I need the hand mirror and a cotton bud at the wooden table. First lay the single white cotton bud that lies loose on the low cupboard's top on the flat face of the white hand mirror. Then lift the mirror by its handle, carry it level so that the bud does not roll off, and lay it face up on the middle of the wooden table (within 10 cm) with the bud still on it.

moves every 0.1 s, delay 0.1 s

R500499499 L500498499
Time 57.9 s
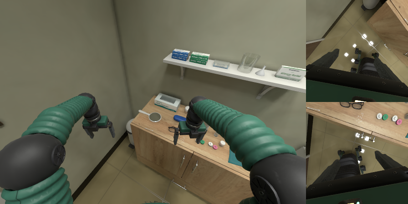C540 R542642334500600500600500504110e545545261 L426648349500600500600500504110e441553276 E497541

B502500496
B507500486
B513501472
B520501458
B526501447
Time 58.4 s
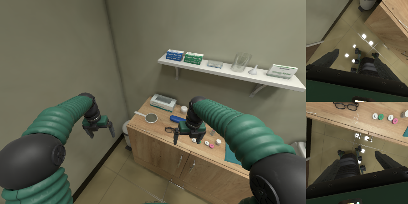C540 R542642335500600500600500504110e545545262 L426648349500600500600500504110e440554275 E497541

B530500438
R502499500 L502499500 B532500431
B534500427
B535500427
B534500430
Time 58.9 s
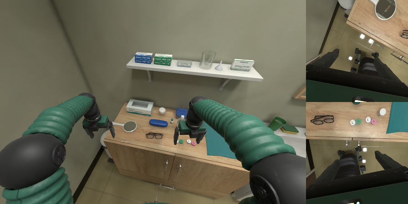C540 R543642335500600500600500504110e545545261 L426648349500600500600500504110e440554273 E497541

B531501435
B527501443
B522500454
B516500466
B509501480
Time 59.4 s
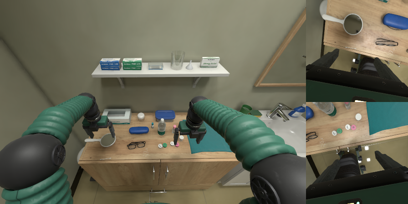C540 R542642334500600500600500504110e545545260 L426648348500600499600500504110e441553274 E497541

hold
hold
hold
hold
hold
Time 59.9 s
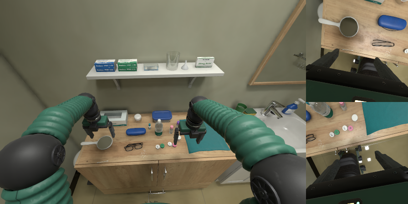C540 R542642335500600500600500504110e545545262 L426648349500600500600500504110e441553277 E497541

hold
hold
hold
L497503495500493500489
L494508491500485500477
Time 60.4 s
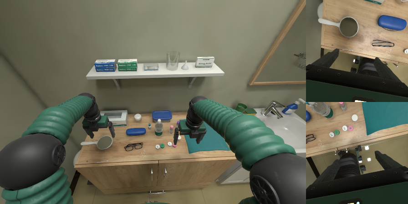C540 R542642335500600500600500504110e545545261 L426648349500600500600500505110e441553276 E497541

L493510489500482500500
L493510489500482500480
L493511490500482500500
L493511490500482500488
L493511490500482500500
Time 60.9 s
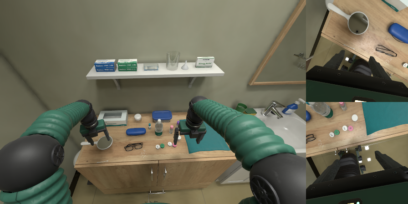C540 R542642335500600500600500504110e545545261 L422655344500600500593500537069e441553276 E497541

L494511491500482500489
L494512491500482500500
L494512492500482501488
L495513492500482501500
L496513492500482500489
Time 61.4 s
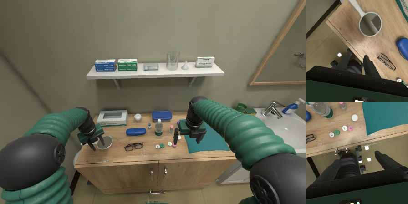C540 R542642335500600500600500504110e545545261 L419662340500600499576500565041e441553276 E497541

L496513493501482500500
L495513494501482500490
L496514494500482500500
L497514494500482500500
L497514495500482500500
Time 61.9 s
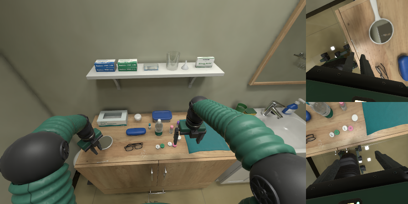C540 R542642335500600500600500504110e545545261 L416670337500600499550500587020e441555279 E497541

L497514496500482500500
L498515496500482501500
L499515496500482501500
L499515497501482500500
L498514497501482500500
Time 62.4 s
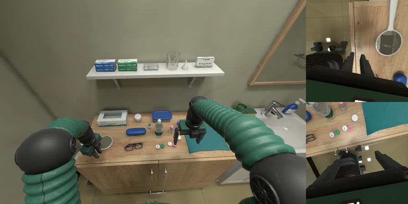C540 R542642334500600500600500504110e545545261 L415679335500600499518501598020e442558283 E497541

L498514497500482500500
L499515497500482500500
L500516498500485500500
L500515498500488500500
L500508498501493500500
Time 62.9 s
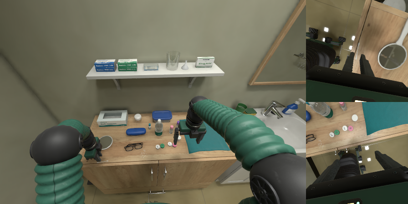C540 R542642334500600500600500504110e545545261 L414688334500600499487501599020e442562288 E497541

hold
hold
hold
hold
L500499500
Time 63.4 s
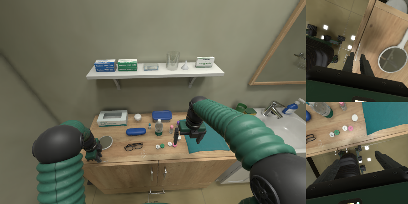C540 R542642334500600500600500504110e545545261 L414689334500600500483500599020e442563289 E497541

L500505500
L501517501
L501525501500499500500
L500526502
L500521501
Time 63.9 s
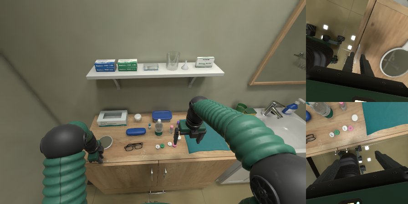C540 R542642335500600500600500504110e545545261 L414697335501600500482501598020e441567293 E497541

L501513500
L501505499
hold
hold
hold
